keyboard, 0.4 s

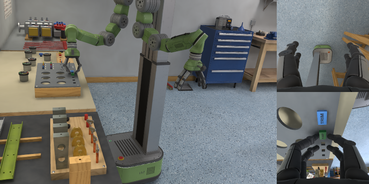R -365 557 1630, 10 94 -32, 96 0 29, 22, tips 18 -18 147, 18 20 147, -18 18 146, -18 -18 146. L 315 479 1332, 0 100 0, -92 0 -39, 126, tips 18 74 147, 18 -74 147, -18 -74 147, -18 74 147. Base. Camera 647, 3 37 93, 100 -9 0

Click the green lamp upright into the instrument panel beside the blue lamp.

R> a1 f3 x7 index 0 -2 -1 middle 0 -6 0 ring 0 6 0
